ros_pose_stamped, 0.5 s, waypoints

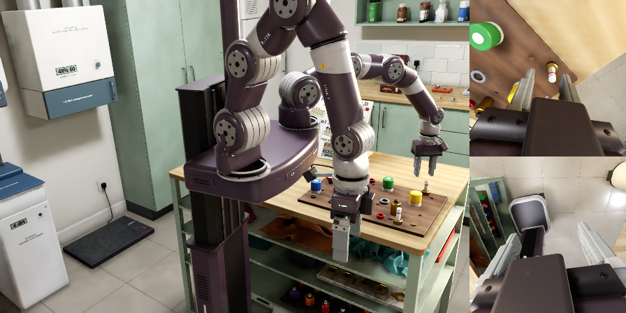R 330 -248 269, 0 0 -100, 0 -100 0, 94. L 408 566 99, -1 1 -100, 90 44 0, 42. Base. Camera 503 -982 759, -47 80 -37, 87 48 -6
right_pose: {position: {x: 0.3304, y: -0.2480, z: 0.2685}, orientation: {x: 1.000, y: 0.000, z: -0.001, w: 0.000}}
right_gripper: {position: 0.0940}
left_pose: {position: {x: 0.4084, y: 0.5661, z: 0.0987}, orientation: {x: -0.528, y: -0.849, z: -0.002, w: 0.006}}
left_gripper: {position: 0.0416}
base: {forward: 0.0000, left: 0.0000, turn_left: 0.000}

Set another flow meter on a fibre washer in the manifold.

right_pose: {position: {x: 0.3299, y: -0.2478, z: 0.2686}, orientation: {x: 1.000, y: 0.000, z: -0.001, w: 0.000}}
left_pose: {position: {x: 0.4269, y: 0.5621, z: 0.0868}, orientation: {x: -0.516, y: -0.857, z: -0.003, w: 0.002}}
base: {forward: 0.0002, left: 0.0000, turn_left: 0.000}
